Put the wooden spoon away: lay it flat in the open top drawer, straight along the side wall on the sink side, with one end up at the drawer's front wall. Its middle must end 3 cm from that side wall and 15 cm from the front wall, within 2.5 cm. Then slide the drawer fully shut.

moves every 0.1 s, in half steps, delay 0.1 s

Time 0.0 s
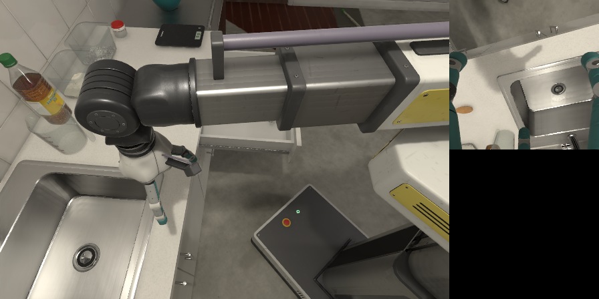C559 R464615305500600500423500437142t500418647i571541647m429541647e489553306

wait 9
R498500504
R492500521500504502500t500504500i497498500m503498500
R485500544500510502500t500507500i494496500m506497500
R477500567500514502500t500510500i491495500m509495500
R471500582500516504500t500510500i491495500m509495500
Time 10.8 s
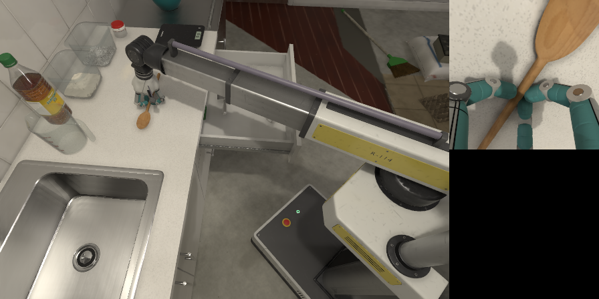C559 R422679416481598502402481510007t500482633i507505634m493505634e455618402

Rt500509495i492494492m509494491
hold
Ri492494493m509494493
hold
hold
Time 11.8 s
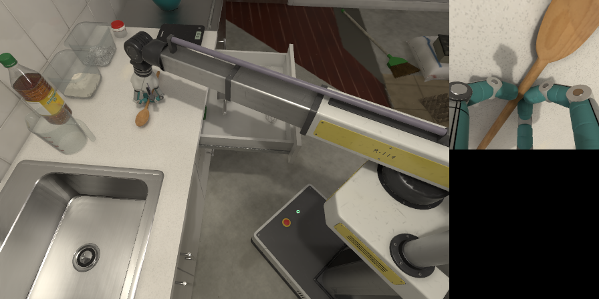C559 R422674416481598502402481510005t500483632i506505632m494505633e455615402

R500474500e500474500
hold
hold
hold
hold
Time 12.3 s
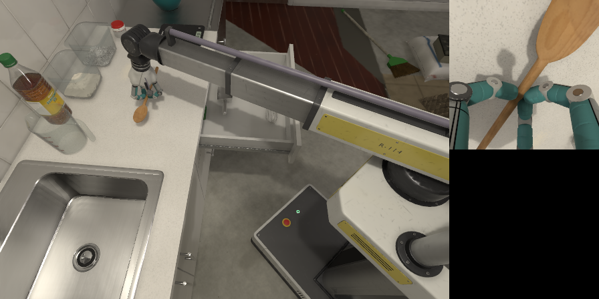C559 R422670416481598502402481510005t500483632i506505632m494505633e455609402

R520500496500492500500
R539500492502484498500
R559500487502476498500
R571500486502470496500
R581502483502466496500
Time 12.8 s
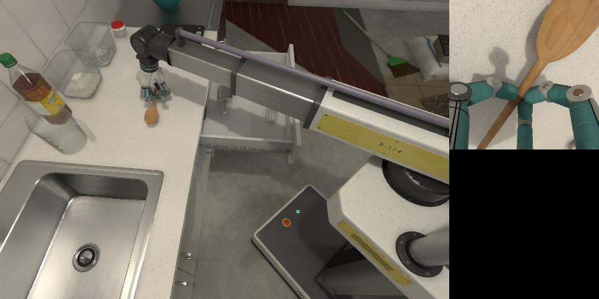C559 R434670414483598500402483493005t500483632i506505632m494505633e466609401

R584502481502464496500
R586500480502462498500
R589500482500462498500
R588500480500464496500
R586502480500464496500
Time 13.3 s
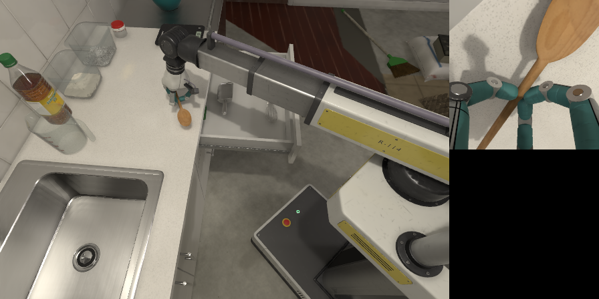C559 R457670409486599495409485460005t500483632i506505632m494505633e486610398

R587500482500462498500
R587500482500462500500
R588500480500462498500
R588500480500462498500
R587500482500462498500
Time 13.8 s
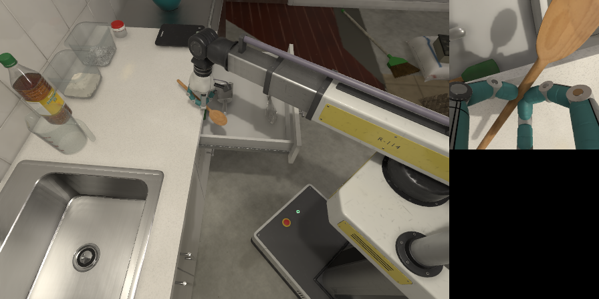C559 R479671404489599491426486434005t500483632i506505632m494505633e503610395

R587500482500462500500
R586498480500462500500
R588498480498464500500
R587500482498464500500
R587500482498462500500
